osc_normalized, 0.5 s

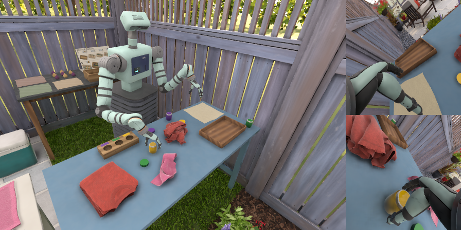R 467 -329 45, 0 0 -100, 94 34 0, 70, tips 13 -2 104, 18 81 105, 3 81 105. L 475 188 207, 0 0 -100, -100 0 0, 81, tips 13 10 103, 18 -89 104, 3 -90 105. Base. Camera 986 -942 775, -45 72 -53, 83 55 4

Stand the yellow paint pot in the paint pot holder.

[0.000, 0.007, 0.013, 0.000, 0.000, 0.000, -0.60, -0.001, 0.039, 0.000, 0.000, -0.022, 0.001, 0.000, -0.029, 0.000, 0.000, 0.000, 0.000, 0.000, 0.000, 0.000, -1.00, 0.000, 0.000, 0.000, 0.000, 0.000, 0.000, 0.000, 0.000, 0.000, 0.000, 0.000, 0.000]
